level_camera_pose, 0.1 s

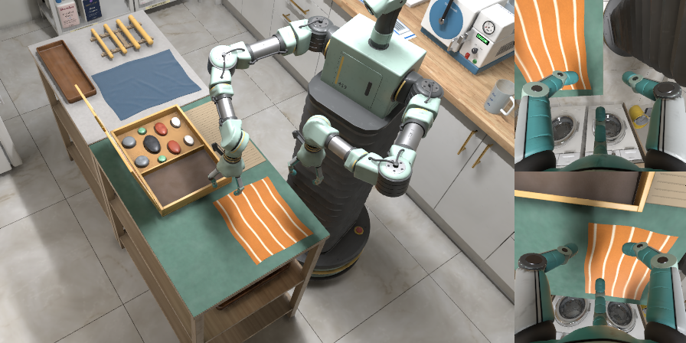R 25 1465 1005, -5 100 -2, 98 5 18, 74, tips 0 -45 146, 39 22 147, -39 22 146. L 297 1393 1021, 4 100 4, 45 -6 89, 73, tips 0 45 146, 39 -22 146, -39 -22 146. Base. Camera 1604, 7 81 59, 100 -9 0
R506866501495600498598505518074t500500500i500500500m500500500 L574848505504600504545494589073t500500500i500500500m500500500 B500500500

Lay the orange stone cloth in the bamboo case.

R510872490494600496593507537074 L570862508505600505557493582074
